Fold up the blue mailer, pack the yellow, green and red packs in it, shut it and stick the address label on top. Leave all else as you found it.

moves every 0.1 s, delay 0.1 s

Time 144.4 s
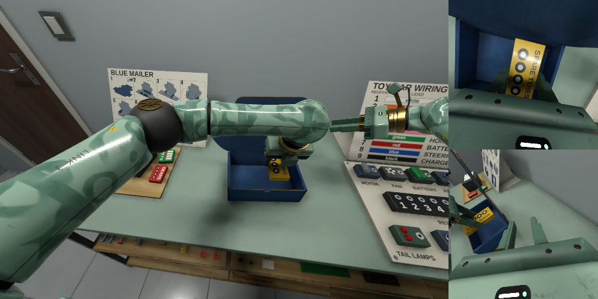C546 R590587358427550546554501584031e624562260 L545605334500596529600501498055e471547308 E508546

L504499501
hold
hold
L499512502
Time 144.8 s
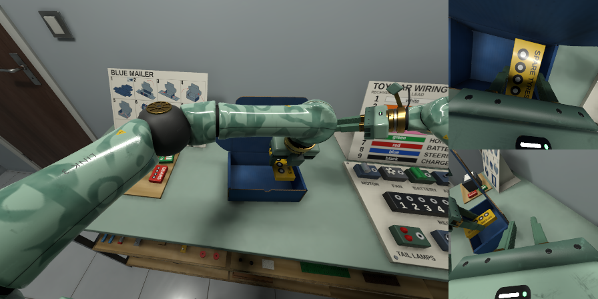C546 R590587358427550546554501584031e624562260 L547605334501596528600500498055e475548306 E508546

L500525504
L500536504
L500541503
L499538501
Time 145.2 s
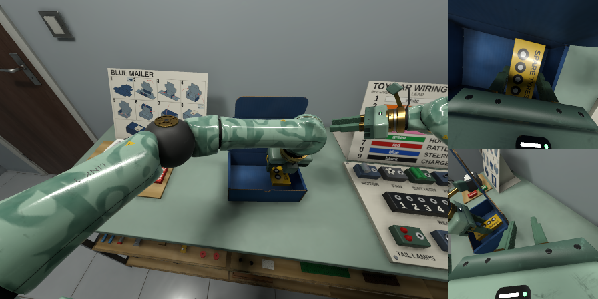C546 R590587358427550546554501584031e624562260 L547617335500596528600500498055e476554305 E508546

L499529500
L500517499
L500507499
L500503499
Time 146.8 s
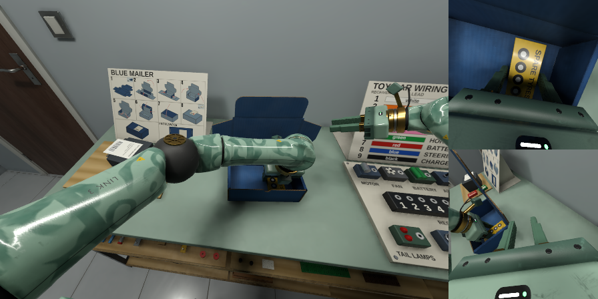C546 R590587358427550546554501584031e624562260 L547629335500596529600500498064e478562302 E508546

hold
L500489498
L500476497
L499463495
L498454494
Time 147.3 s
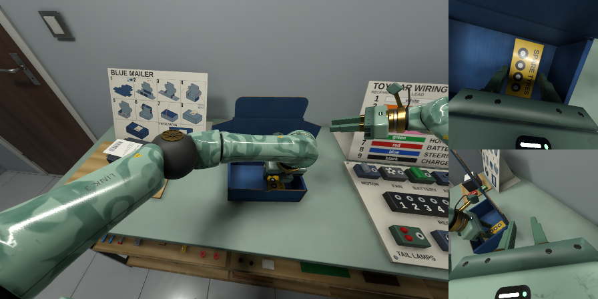C546 R590587358427550546554501584031e624562260 L547624335501596529600500498064e477560303 E508546

L492452494500501500500
L483456494500503500503
L468472497499506501500
L454489499499509501500
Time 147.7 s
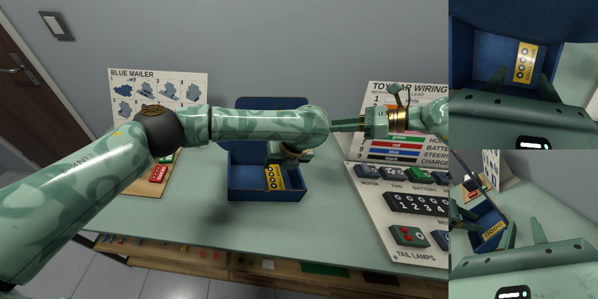C546 R590587358427550546554501584031e624562260 L544604332502596529600500495067e470549308 E508546

L448498501499511501500
L447500501498511501504
L447501500498511501500
L447500500499511501500
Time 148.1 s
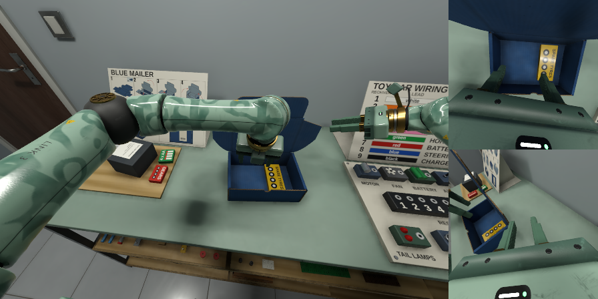C546 R590587358427550546554501584031e624562260 L520601333506596527597500478071e440548314 E508546

L447500501499511501500
L447501501499511502504
L448501501499511502500
L448501503499511501500
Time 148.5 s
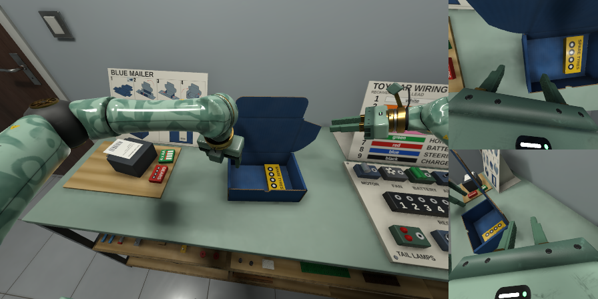C546 R590587358427550546554501584031e624562260 L500601333509596526593501463075e422550311 E508546

L449501506499511501500
L452501509499513501500e459508477
L460502511499515501500
L467502512499517501503
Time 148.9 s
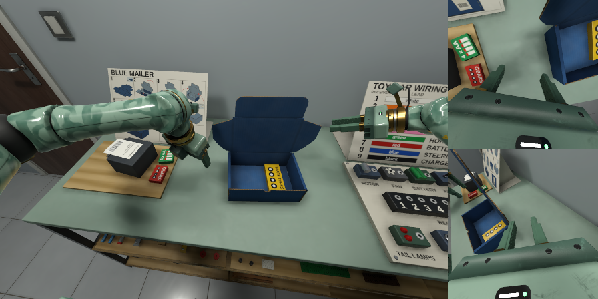C546 R590587358427550546554501584031e624562260 L476602337514597522583501444075e398553300 E508546

L471501514499518502500
L472501516499518502500
L472502517499518501500
L472502518500518501500
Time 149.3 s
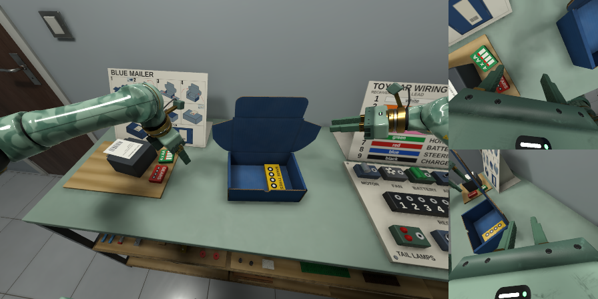C546 R590587358427550546554501584031e624562260 L463603344518597516565501424078e391554295 E508546

L472501518500518501500
L472501518499518501500
L472502518499518501500
L472502518500518501500
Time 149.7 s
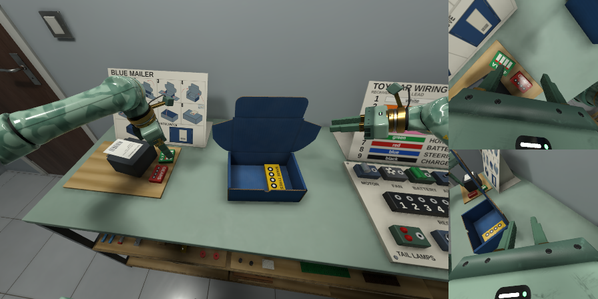C546 R590587358427550546554501584031e624562260 L452603351520597510544500410078e390555293 E508546

L473501518500519501500
L473501517500518501500
L475501516500516501500
L479501513500513502500
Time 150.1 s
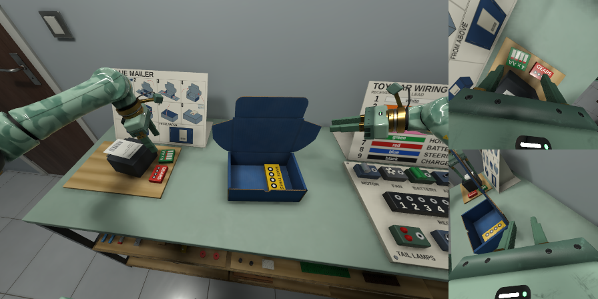C546 R590587358427550546554501584031e624562260 L440604359522598503517499401078e391555294 E508546

L489500507500507501500
hold
hold
hold
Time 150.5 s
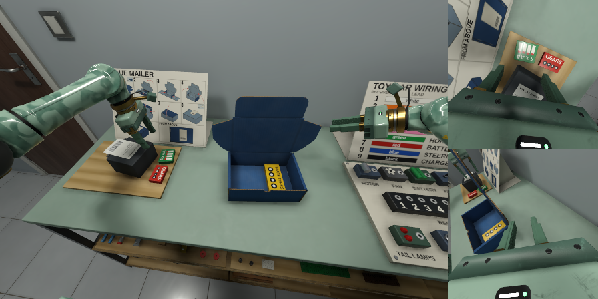C546 R590587358427550546554501584031e624562260 L434605362521598500505499400078e393555296 E508546

hold
hold
L500500500
L500500501
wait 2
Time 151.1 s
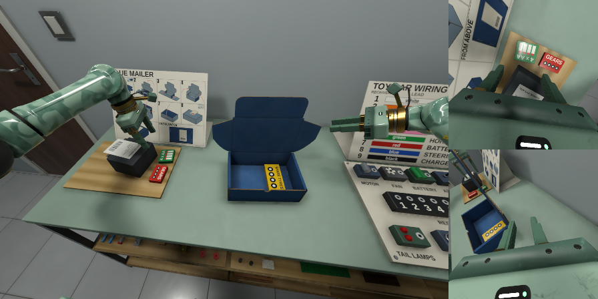C546 R590587358427550546554501584031e624562260 L434605363521598500505499400078e393556296 E508546

hold
L506507499
L512516499
L518525499
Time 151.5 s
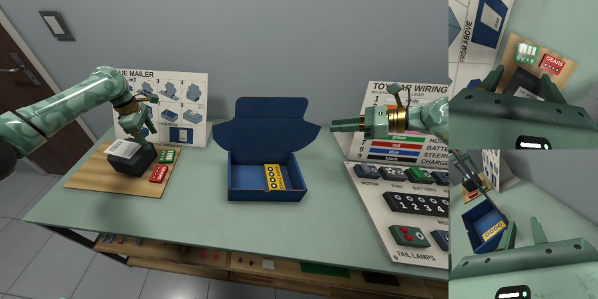C546 R590587358427550546554501584031e624562260 L436607363521598500505499400078e394556296 E508546

L521531499
L516532499
L508528499
L503524499
